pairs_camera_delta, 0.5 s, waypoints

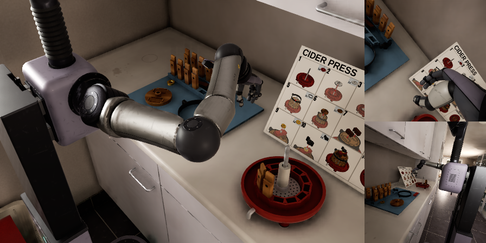R 186 -60 1146, 0 81 59, 79 -37 50, 26, tips 12 20 104, 20 59 105, 6 59 105, -8 34 55. Base. Camera 868, -7 -78 -63

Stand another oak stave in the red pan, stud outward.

position x=-23 y=-112 z=+177 rotation rx=+2.1 ry=+1.4 rz=-2.3 grip=-1 thumb thumb_x=+0 thumb_y=+1 thumb_z=+0 ring ring_x=+0 ring_y=+0 ring_z=+0 | base forward=+0 left=+0 turn_left=+0.0
